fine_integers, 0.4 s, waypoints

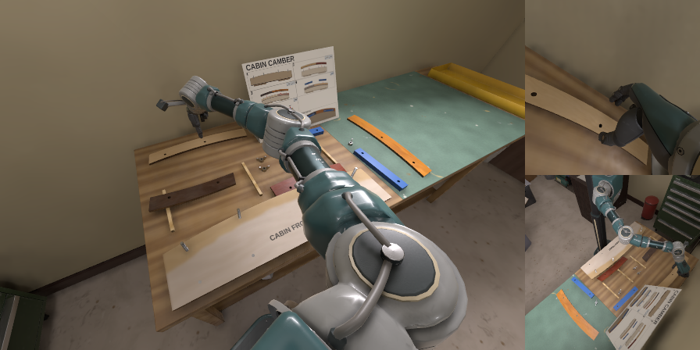R 764 -321 72, -1 1 -100, 94 -33 -1, 65, tips 15 7 124, 24 87 125, 6 87 125, -10 40 66, -22 39 60. Base. Head -43 50. Camera 112 -57 569, 47 -44 -77, -69 -73 0
76370,-32088,7218,-25482,-18120,-55,6514,1503,691,12441,2366,8697,12542,596,8714,12513,-1001,4043,6640,-2161,3933,5976,0,0,0,-7562,8675

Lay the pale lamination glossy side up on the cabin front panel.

76553,-32236,4085,-25550,-18150,-104,6538,1522,725,12432,2372,8645,12541,596,8757,12523,-1008,4074,6641,-2115,3939,5922,-19,-3,-1,-7555,8667
